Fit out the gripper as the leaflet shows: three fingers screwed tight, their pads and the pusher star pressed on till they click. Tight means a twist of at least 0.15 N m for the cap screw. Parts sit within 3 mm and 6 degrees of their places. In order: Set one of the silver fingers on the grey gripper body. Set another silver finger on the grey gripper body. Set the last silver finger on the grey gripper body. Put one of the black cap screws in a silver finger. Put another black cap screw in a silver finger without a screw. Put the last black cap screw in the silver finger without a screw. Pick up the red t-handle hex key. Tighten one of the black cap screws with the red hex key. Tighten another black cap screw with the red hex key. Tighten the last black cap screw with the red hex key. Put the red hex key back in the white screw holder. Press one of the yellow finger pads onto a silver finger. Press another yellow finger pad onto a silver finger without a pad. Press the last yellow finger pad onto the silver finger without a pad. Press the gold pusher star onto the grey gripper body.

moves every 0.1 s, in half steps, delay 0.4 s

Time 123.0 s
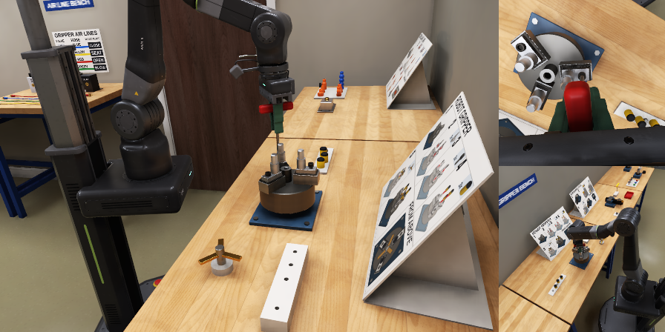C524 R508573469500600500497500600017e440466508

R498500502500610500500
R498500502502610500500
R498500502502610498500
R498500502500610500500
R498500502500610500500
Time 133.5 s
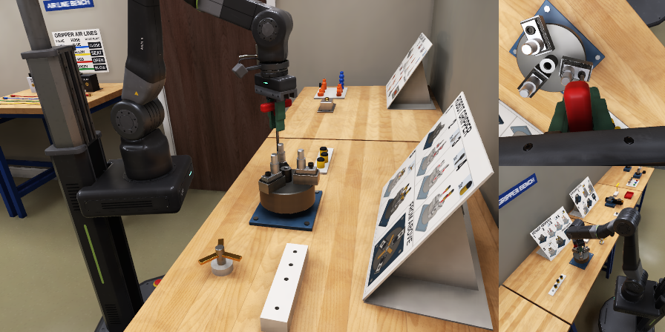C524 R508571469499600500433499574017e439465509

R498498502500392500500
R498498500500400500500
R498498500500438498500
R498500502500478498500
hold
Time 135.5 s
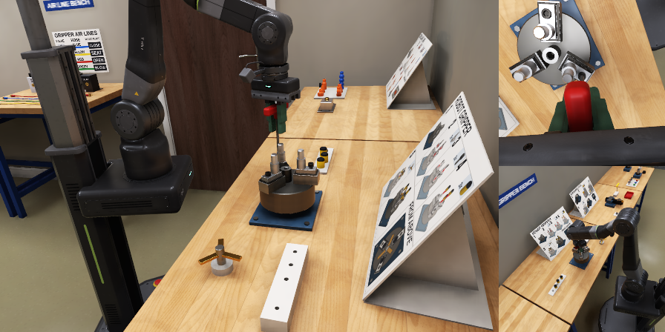C524 R509573469500600500439500579017e441466508

R498500500500608500500
R498500502500610500500
R498500502500610500500
R498500502500610500500
R498500502500610500500
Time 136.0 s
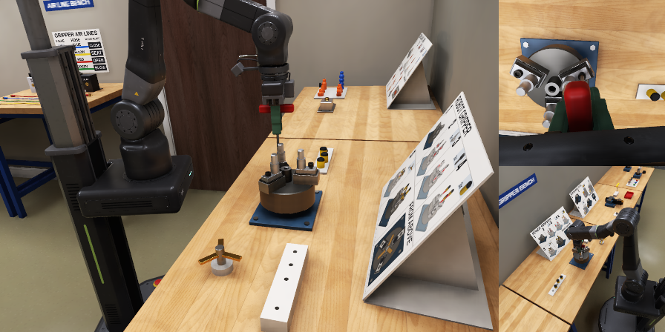C524 R509573469500600500537500593017e440466508

R498500502500610500500
R498500502500610498500
R498500502500610498500
R498500502502610500500
R500500500502608500500
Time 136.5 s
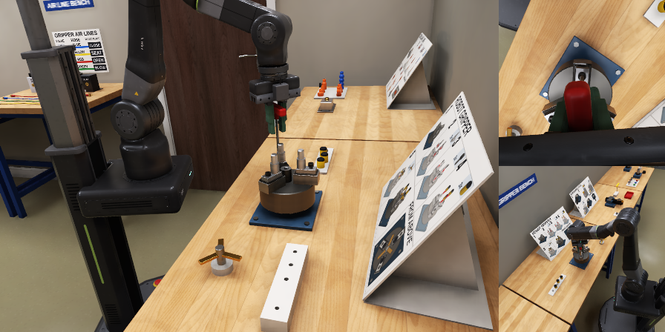C524 R508573469500600500599500516017e440466508

R500498502500608500500
R500498502500610500500
R500498502500610498500
R498498502500604498500
R498498502500566498500
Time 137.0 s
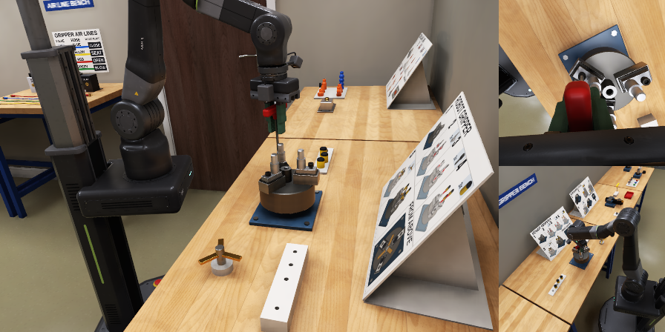C524 R508573469500600500564500423017e440466508

R498498502500526500500
hold
hold
R498500502500490498500
R498498502500478498500
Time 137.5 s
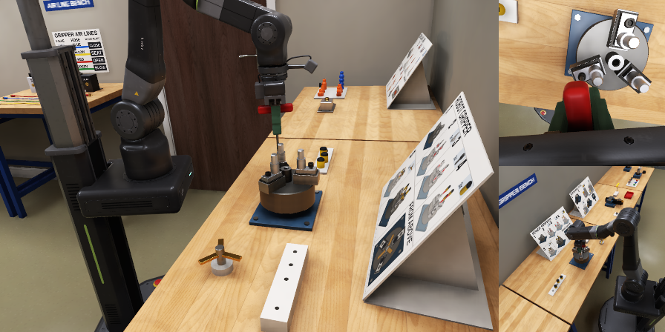C524 R508573469500600500491500400017e440466508

R498490502500482500500
R498478502500492500500
R498460500500488500500
R500446498500476500500
R505442495500448500500
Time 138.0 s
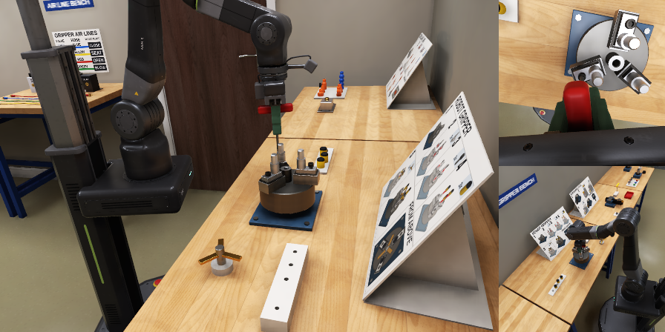C524 R508573469500600500500500400017e440465509

R507446491500420500500
R510456487500406500500
R512466487498400500500
R512476487498398500500
R511482489500396500500
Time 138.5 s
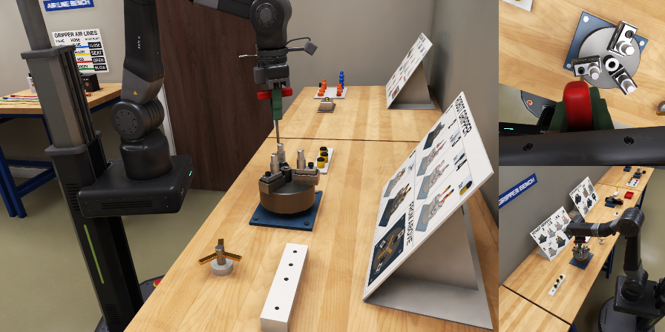C524 R509561468500600500531500405017e435464510

R510486489500396500500
R510488487500398500500
R510490487500398500500
R512494487498398500500
R512494487498398500500
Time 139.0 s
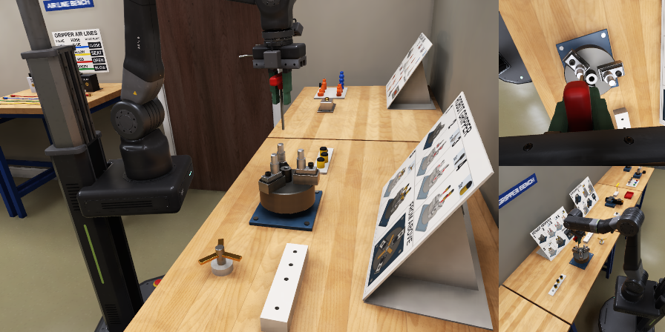C524 R513554465500600500595500470017e437465509

R510496487500398500500
R510496487500396500500
R510498489498396500500
R510498489498398500500
R511500489500398500500
